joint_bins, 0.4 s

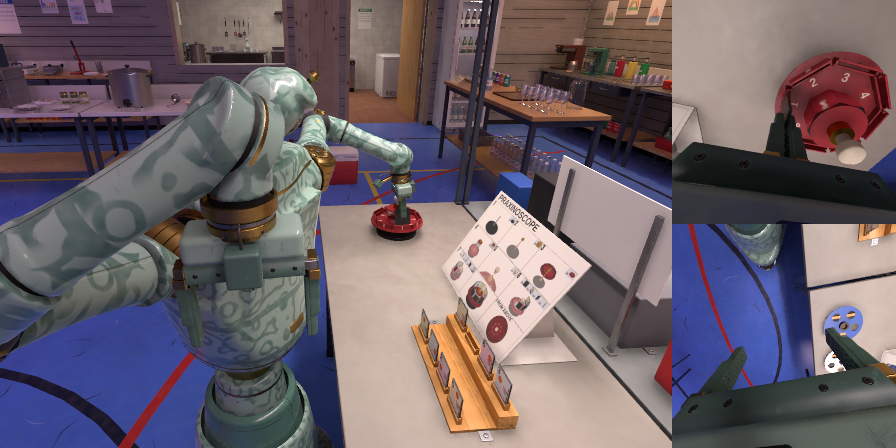R joints 168 73 -117 114 -127 161 -149, 322 -374 420, 2 0 -100, 85 53 1, 110. L joints 80 121 -93 106 113 -73 34, 219 643 112, 11 7 -99, -50 87 0, 3. Torso joints 296. Base. Camera 545 -661 715, -37 82 -44, 91 41 0

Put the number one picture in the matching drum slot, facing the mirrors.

128 128 128 128 128 128 128 255 126 123 126 122 132 126 125 0 128 128 128 128
